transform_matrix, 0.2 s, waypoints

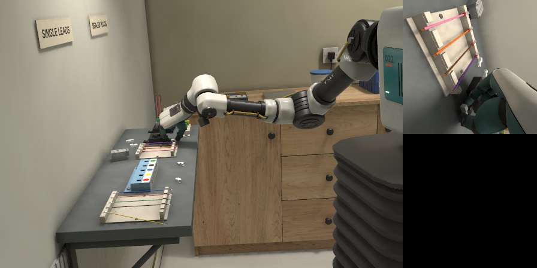R 496 -586 864, -2 -57 -82, 100 -3 0, 6, tips 15 32 125, 15 62 125, 6 43 74, -10 40 66, -21 39 59. Base. Camera 599 781 1267, -14 -95 -28, -98 16 -7
matrix: 0.022 1.000 -0.020 0.496 0.819 -0.029 -0.573 -0.586 -0.573 -0.004 -0.820 0.864; gripper: 0.006; thumb: 0.015 0.032 0.125; index: 0.015 0.062 0.125; middle: 0.006 0.043 0.074; ring: -0.010 0.040 0.066; little: -0.021 0.039 0.059
base: 0.000 0.000 0.000

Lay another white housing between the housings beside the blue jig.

matrix: 0.015 1.000 -0.013 0.495 0.819 -0.020 -0.574 -0.587 -0.574 -0.002 -0.819 0.865; gripper: 0.000; thumb: 0.015 0.038 0.125; index: 0.016 0.057 0.126
base: 0.001 0.000 0.001
